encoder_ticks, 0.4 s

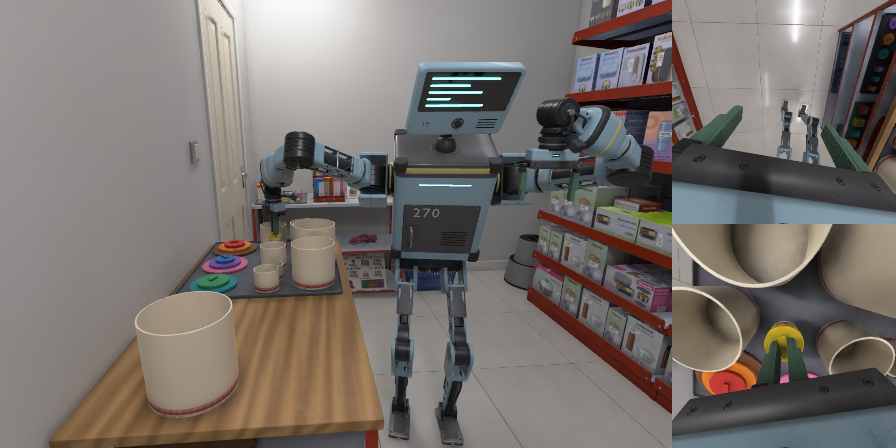R joints 145 35 91 118 76 63 -104, 56 -638 109, -1 -1 -100, 72 69 -2, 11. L joints 131 46 -69 110 113 -115 72, 414 219 333, 0 0 -100, 0 -100 0, 110. Torso joints 411. Base. Camera 1422 -191 516, -96 -14 -26, -14 99 -1
3694,2450,3079,3386,2918,2770,870,11,3544,2567,1263,3303,3334,738,2869,110,411,0,0,2048

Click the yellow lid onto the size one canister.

3668,2340,3021,3402,2868,2864,1135,0,3544,2567,1263,3303,3334,738,2869,110,411,0,0,2048
